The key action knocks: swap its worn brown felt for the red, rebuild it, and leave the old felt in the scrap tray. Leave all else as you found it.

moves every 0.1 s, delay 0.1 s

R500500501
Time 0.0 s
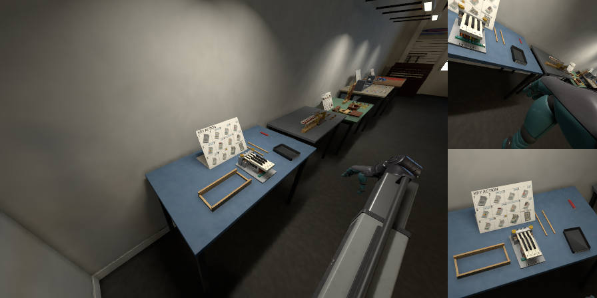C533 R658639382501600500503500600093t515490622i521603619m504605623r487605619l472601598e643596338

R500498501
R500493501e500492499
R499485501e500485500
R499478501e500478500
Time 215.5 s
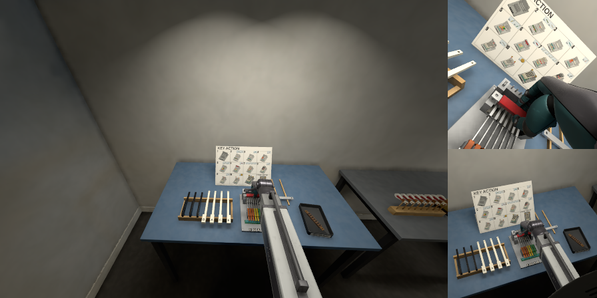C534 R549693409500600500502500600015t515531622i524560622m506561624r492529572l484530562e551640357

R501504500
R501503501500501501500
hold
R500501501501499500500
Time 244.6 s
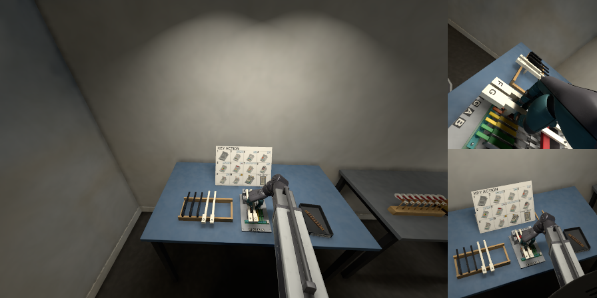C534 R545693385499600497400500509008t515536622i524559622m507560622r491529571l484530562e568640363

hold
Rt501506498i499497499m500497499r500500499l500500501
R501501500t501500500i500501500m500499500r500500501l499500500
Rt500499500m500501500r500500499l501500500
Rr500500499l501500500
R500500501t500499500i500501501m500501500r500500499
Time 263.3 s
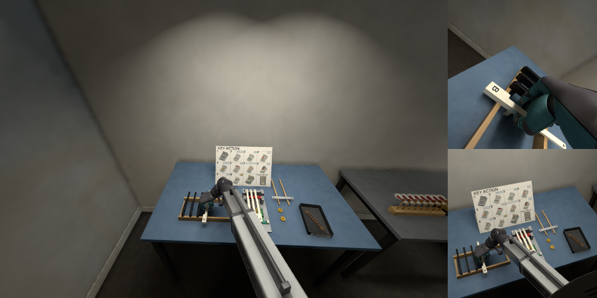C534 R474702389500600500400500504012t515534622i524559622m506562623r492531578l482533570e509648369

Rm500496500
Rt500503499i500499500m501500500
Rt501510497i499496499m500499499r500499498l501500499
Rt501514495i499494498m500497498r500499496l501499496
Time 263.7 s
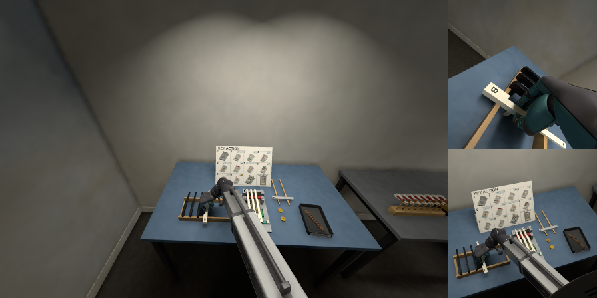C534 R474702389500600500400500504011t515532622i524558622m506559623r492531578l482533570e509648369

Rt501513495i499493498m499495497l502499496
Rm500494497r500499496l502499496
Rt502511496r500499496l501499496
Ri498493498r500499496l501499496
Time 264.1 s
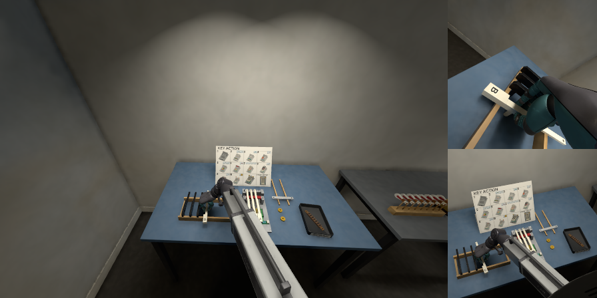C534 R474702389500600500400500504008t515536621i524558622m506560622r492530575l483531566e509648369

Rr500499496l501499496
Rr500499496l501500496
Rl501500501
hold
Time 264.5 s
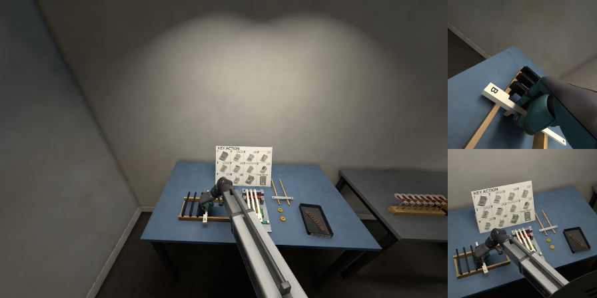C534 R474702389500600500400500504008t515535622i524558622m507559622r492529570l484530560e509648369

Rl501500502
Rl501500502
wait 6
R501492500
R501483500
R501474501
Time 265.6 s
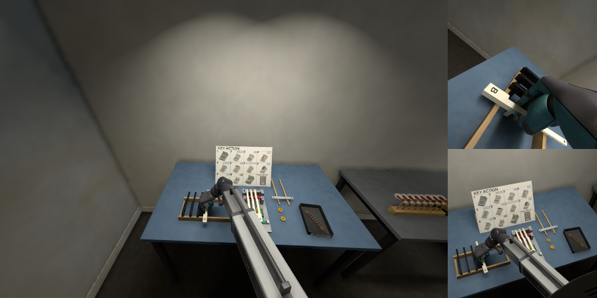C534 R474700389500600500400500504008t515535622i524558622m507559622r492529570l484530561e509647369

R501471501
R501476501
R501484500
R501492500
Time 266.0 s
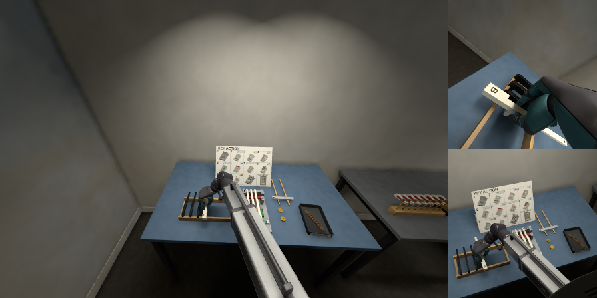C534 R474690389500600500400500504008t515535622i524558622m507559622r492529570l484530561e509638368

R501497501
hold
hold
R502491500
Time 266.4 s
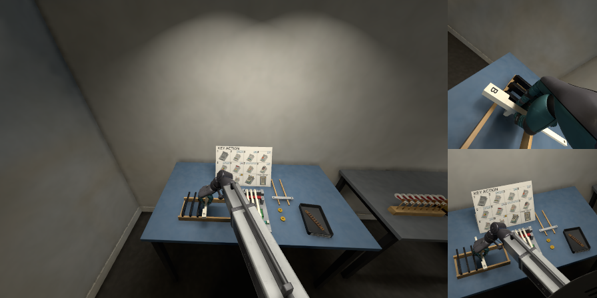C534 R474689389500600500400500504008t515535622i524558622m507559622r492529570l484530561e509636368

R506482500
R518476500
R531476499500501501500
R544484498
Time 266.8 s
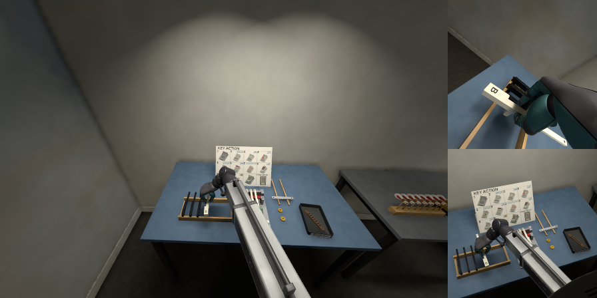C534 R478681389500600500400500504008t515535622i524558622m507559622r492529570l484530561e512631368

R552493497499501500500
R555499498499501500500
R557500498499501500500
R557501497499501500500
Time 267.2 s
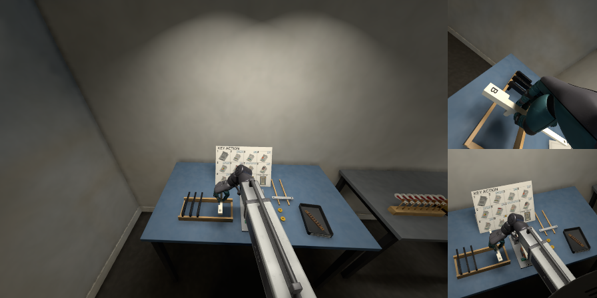C534 R499678388499600500400499506008t515535622i524558622m507559622r492529570l484530561e529628366

R556501497
R556500498499501499500
R557500498499501499500
R557500498499501500500
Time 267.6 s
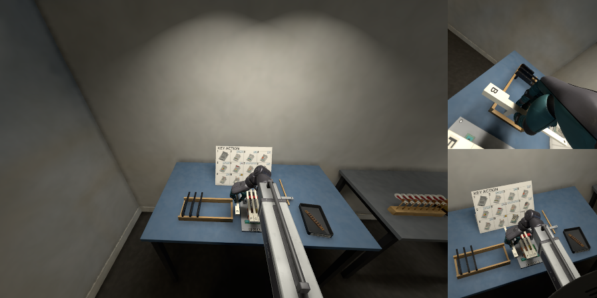C534 R523678386499600499400499507008t515535622i524558622m507559622r492529570l484530561e548628364

R556501498499501500500
R556501498
R555502498499501499500
R546506498
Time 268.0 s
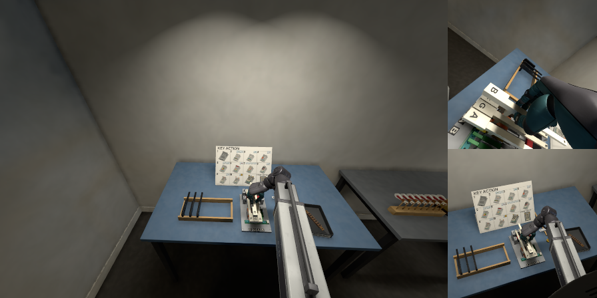C534 R546678385498600499400498509008t515535622i524558622m507559622r492529570l484530561e568628363

R535510499499501500500
R519513500
R507513501
R501508501
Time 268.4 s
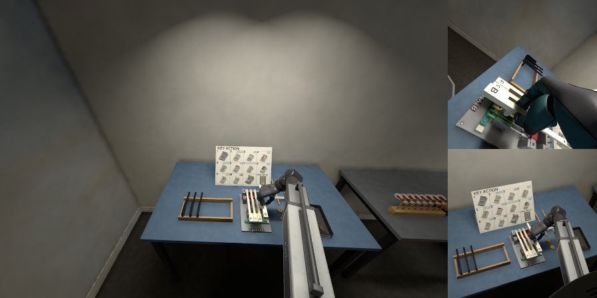C534 R558682384497600498401498510008t515535622i524558622m507559622r492529570l484530561e580631362

hold
hold
hold
hold
R500506501498499500500
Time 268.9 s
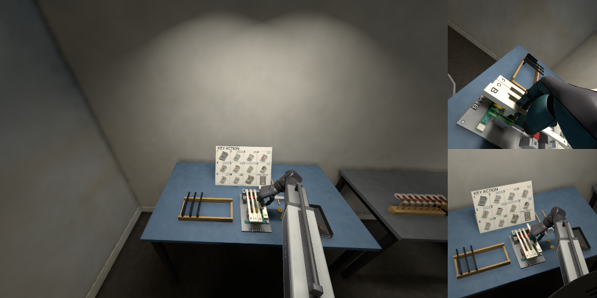C534 R558683384498600498401498510008t515535622i524558622m507559622r492529570l484530561e580633362

R500511501497499500500
R500511502497500500500
R500508501498500500500
R500505501
